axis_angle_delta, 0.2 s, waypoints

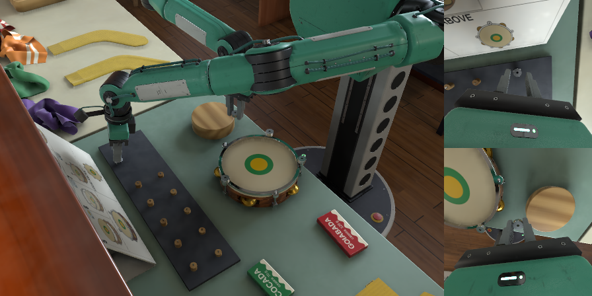R 414 -59 98, 0 1 -100, 35 -94 -1, 21. L 740 -162 52, 19 -8 -98, -36 -93 1, 33. Base. Camera 967 675 877, -40 -58 -71, -82 58 -1

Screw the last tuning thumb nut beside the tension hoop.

right position: 0.0 0.0 0.0; rotation: -0.09 0.15 -0.98 0.2; gripper: 1.1
left position: -0.1 0.1 -0.8; rotation: 0.14 -0.99 0.00 0.6
base: 0.0 0.0 0.0
